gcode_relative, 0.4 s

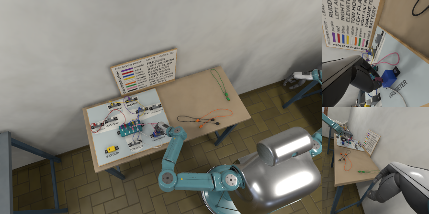R 464 -395 242, -3 31 -95, 76 63 18, 14, tips 15 26 124, 16 67 125, 6 43 74. L 519 476 61, 0 57 -82, -98 -14 -10, 2, tips 13 -35 124, 17 -60 126, 6 -45 63. Base. Camera 98 573 1356, 41 -13 -90, -34 -94 -2

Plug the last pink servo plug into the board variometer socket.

T1 G91 G1 X0.0 Y0.0 Z0.0 A0.0 B0.0 C0.0 S14.4
T2 G91 G1 X1.8 Y-0.5 Z5.2 A0.1 B0.2 C-8.4 S0.0
T2 M100 (thumb) 0.7 0.1 -1.0
